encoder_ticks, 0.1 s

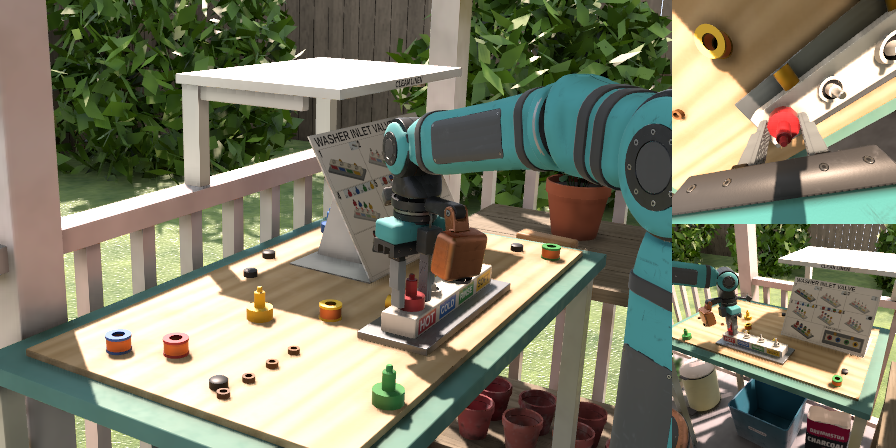R joints 10 -7 111 0 76 166, 570 -95 73, 0 0 -100, 7 -100 0, 40. Base. Camera -384 609 517, 83 -49 -27, -51 -86 2
2167,1969,3308,2045,2913,3934,40,0,0,2048

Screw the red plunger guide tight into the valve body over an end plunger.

2166,1971,3308,2047,2915,3963,38,0,0,2048
